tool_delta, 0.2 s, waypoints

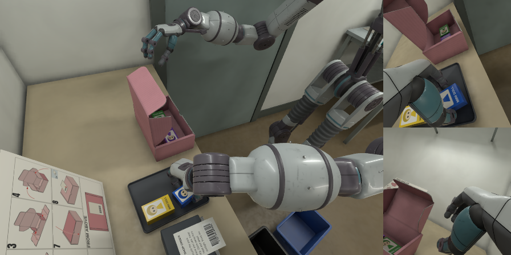R -112 473 784, -36 71 -60, -57 -68 -46, 52, tips 22 22 153, 30 94 154, 5 94 154. L 32 641 303, 9 99 -11, 64 -15 -76, 46, tips 21 -25 153, 30 -92 154, 6 -92 154. Base. Camera 1474, 5 75 66, 100 -7 0

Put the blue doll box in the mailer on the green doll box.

R500500500t500500500i500500500m500501500 L499506468500500500485t501492499i500506499m500503499 B500500500
